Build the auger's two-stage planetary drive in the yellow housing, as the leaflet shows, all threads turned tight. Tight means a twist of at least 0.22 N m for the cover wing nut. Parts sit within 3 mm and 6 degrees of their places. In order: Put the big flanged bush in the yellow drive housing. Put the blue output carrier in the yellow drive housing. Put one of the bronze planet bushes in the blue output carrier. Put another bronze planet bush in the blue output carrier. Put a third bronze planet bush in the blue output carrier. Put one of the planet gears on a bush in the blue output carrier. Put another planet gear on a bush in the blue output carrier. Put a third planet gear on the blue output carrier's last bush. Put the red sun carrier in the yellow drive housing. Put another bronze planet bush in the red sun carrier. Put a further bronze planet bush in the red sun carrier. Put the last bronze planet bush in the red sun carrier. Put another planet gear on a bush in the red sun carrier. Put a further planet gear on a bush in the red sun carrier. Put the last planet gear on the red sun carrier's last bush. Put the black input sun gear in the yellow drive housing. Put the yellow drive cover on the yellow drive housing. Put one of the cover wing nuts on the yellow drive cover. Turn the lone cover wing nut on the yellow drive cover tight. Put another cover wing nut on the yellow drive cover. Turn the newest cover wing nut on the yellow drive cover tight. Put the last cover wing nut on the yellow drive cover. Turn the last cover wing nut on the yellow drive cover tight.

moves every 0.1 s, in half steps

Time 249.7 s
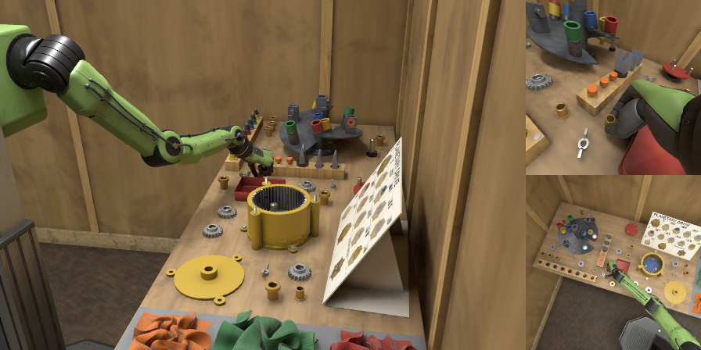C526 R494687641494593537599500514007t515532625i515562625m506544574r490540565e431628560

Rm500500497r500500497
Ri501491498m500500497r500500497
Rm500500497r500500497
Rm500500497r500500497
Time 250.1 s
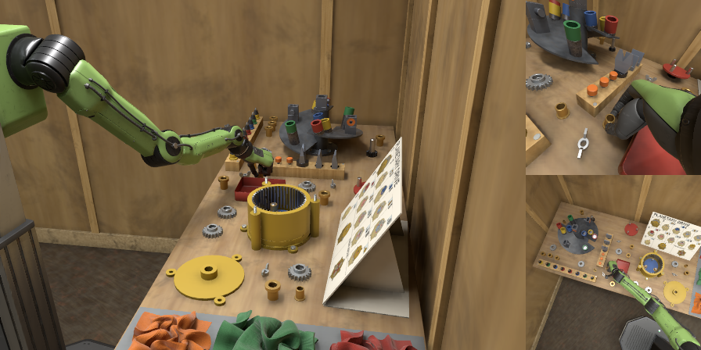C526 R494687641494593537599500514005t515533624i515562625m506544570r490540561e431628560

Rt501509498m500500497r500501497
hold
Rm500500497r500501498
hold
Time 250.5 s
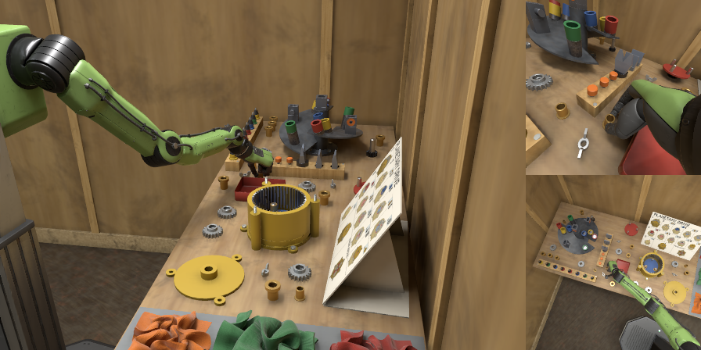C526 R494687641494593537599500514006t515532624i515562625m506545566r490541558e431628560

Rt501506498i501494498m500500497r500501498
Rt501504499i501496499m500500499r500501500
Rt500503499i500497499
Rt500501500i500499500m500500501r500500501
Rt500499500i500501500r500499500
